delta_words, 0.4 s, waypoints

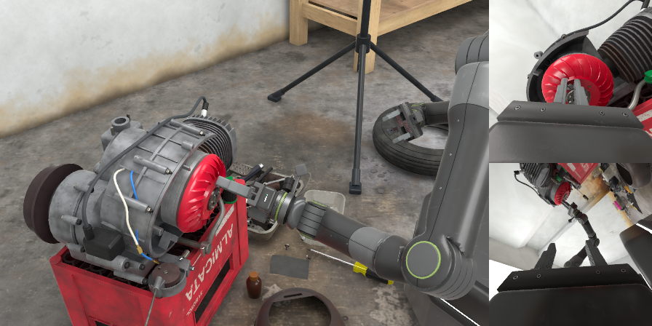R 391 802 1279, -63 -23 -74, 38 74 -56, 58. L -73 675 883, -90 -19 39, 13 73 67, 13. Camera 1117, -2 58 82, 100 4 0

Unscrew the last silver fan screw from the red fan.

R right 0 L left 2 up 3 near 7 tipaway 43 cw 9 tipright 18 close 5
